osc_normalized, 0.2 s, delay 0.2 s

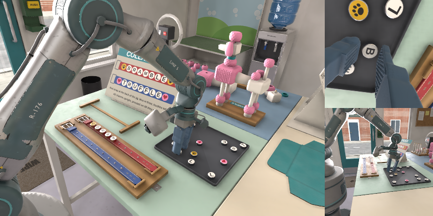R 550 -99 849, -17 -1 -99, -98 -6 17, 28. Base. Camera 44 -446 1370, 66 56 -50, 66 -75 4

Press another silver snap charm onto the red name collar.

[0.002, 0.002, -0.013, 0.000, 0.000, 0.000, 0.66, 0.000, 0.000, 0.000]
